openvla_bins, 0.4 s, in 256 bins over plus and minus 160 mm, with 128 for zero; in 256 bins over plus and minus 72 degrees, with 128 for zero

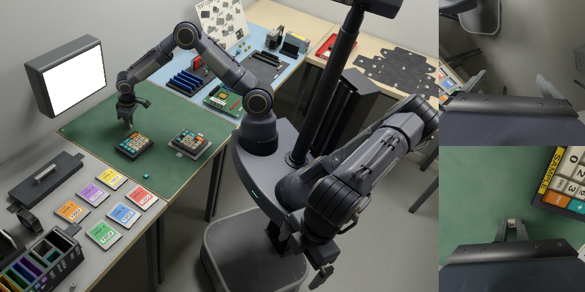R -386 -90 1489, -12 69 71, -19 69 -70, 17. L 174 250 763, -11 69 71, 42 68 -60, 110. Base. Camera 1054, 11 -69 -71

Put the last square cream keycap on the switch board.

132 117 115 128 130 130 30 128 128 128 128 128 128 255 128 128 128
